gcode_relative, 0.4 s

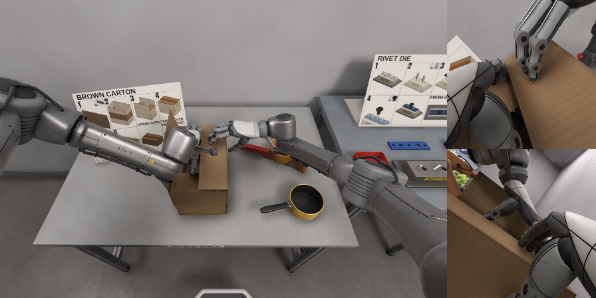R 642 5 957, -1 66 -76, -1 76 66, 77, tips 11 5 134, 25 97 135, 6 99 136, -12 97 131. L 612 95 943, 4 0 -100, -100 -1 -4, 104, tips 6 40 114, 24 -142 112, 8 -139 114, -12 -143 109. Base. Head 0 52. Camera 130 0 1589, 62 0 -79, 0 -100 0

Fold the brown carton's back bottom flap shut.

T1 G91 G1 X0.0 Y0.0 Z0.0 A0.0 B0.0 C0.0 S59.9
T1 M100 (middle) 0.0 -1.3 -0.4
T2 G91 G1 X0.8 Y0.6 Z8.2
T2 M100 (middle) -1.7 -2.4 -1.3
